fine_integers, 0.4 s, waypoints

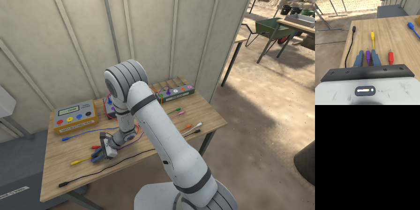R 337 433 22, -29 81 -50, 94 34 0, 24. Base. Camera 4 143 732, 69 -7 -72, -9 -100 0
33727,43345,2230,-12564,-17870,-7235,2393,0,0,0

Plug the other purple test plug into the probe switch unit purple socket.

33666,43404,1909,-12561,-17869,-7248,0,5,0,10
